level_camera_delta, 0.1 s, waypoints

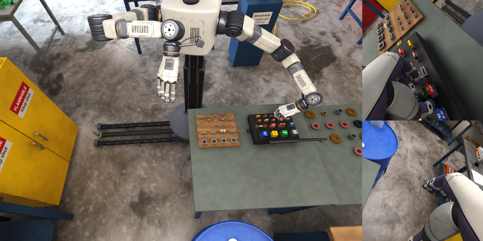R -53 638 525, 0 100 0, -21 0 -98, 96, tips 15 -12 123, 21 106 124, 4 106 125, -13 107 122, -28 104 102. L 574 1079 645, 0 100 0, 100 0 1, 15, tips 15 -26 124, 15 -68 125, 6 -43 74, -10 -40 66, -21 -39 60. Base. Camera 2019, -3 86 50, 100 4 0

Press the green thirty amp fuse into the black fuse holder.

R501500499 L499501501500499499500t500500500i501500500m500500500r500499499l500500500 B500500501
